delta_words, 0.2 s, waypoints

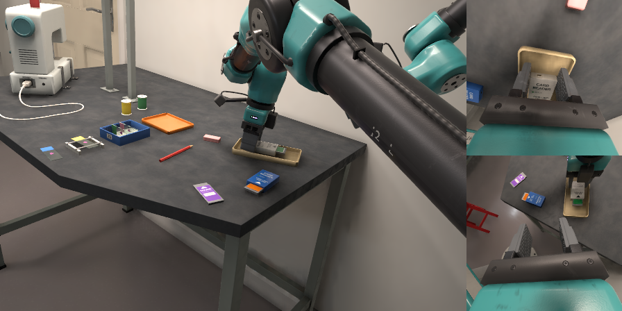R 276 222 738, -81 59 4, 5 -1 100, 50. L 81 366 875, -10 99 4, 28 -1 96, 45. Camera 391, 4 42 91, 100 -10 0

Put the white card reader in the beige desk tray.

R right 0 L down 6 close 11
